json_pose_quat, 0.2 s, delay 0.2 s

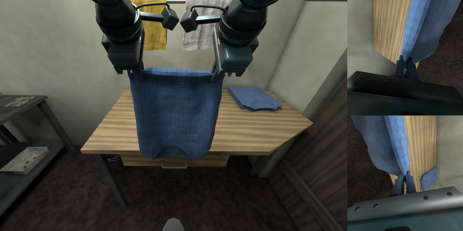R 462 -111 1157, 59 -1 -81, 81 0 59, 7. L 468 88 1159, 58 0 -81, -81 1 -58, 8. Base. Head 0 35. Camera 118 0 1268, 82 0 -57, 0 -100 0
{"right": {"position": [0.462, -0.111, 1.157], "rotation": [0.223, 0.673, 0.671, 0.216], "gripper": 0.007}, "left": {"position": [0.468, 0.088, 1.159], "rotation": [0.217, -0.670, 0.676, -0.216], "gripper": 0.008}, "base": [0.000, 0.000, 0.000], "head": [-0.001, 0.609]}

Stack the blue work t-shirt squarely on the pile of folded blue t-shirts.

{"right": {"position": [0.483, -0.117, 1.183], "rotation": [0.199, 0.677, 0.682, 0.195], "gripper": 0.000}, "left": {"position": [0.486, 0.082, 1.185], "rotation": [0.197, -0.678, 0.682, -0.190], "gripper": 0.006}}
